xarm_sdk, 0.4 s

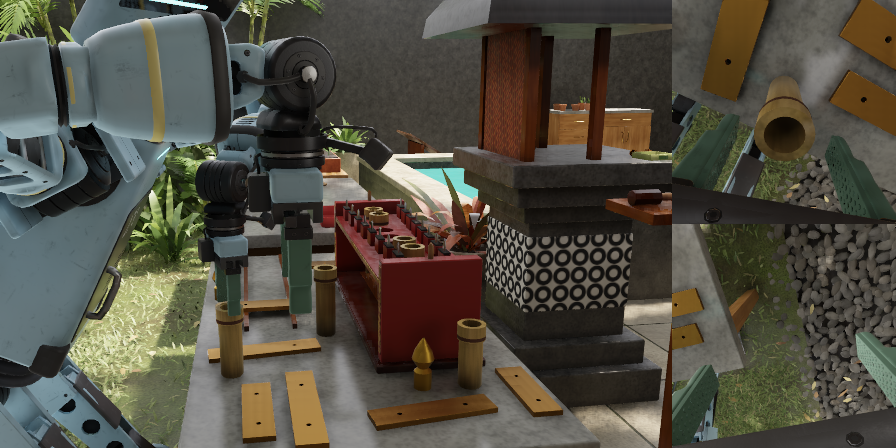R 352 -506 303, 0 0 -100, 0 -100 0, 110. L 266 -66 135, 0 -1 -100, 26 -96 1, 70. Base. Camera 306 -1151 506, 13 97 -22, 99 -14 -1
right.set_servo_cartesian([351.5, -506.5, 303.2, 180.0, 0.0, 0.1])
right.set_gripper_position(850)
left.set_servo_cartesian([265.9, -66.3, 135.4, 179.6, 0.4, 15.2])
left.set_gripper_position(539)
base.move(0.0, 0.0, 0.0)

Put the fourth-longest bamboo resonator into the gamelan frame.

right.set_servo_cartesian([351.5, -506.6, 303.1, 180.0, 0.0, 0.1])
left.set_servo_cartesian([266.8, -66.2, 113.6, 179.6, 0.3, 15.2])
base.move(-0.1, 0.2, 0.0)
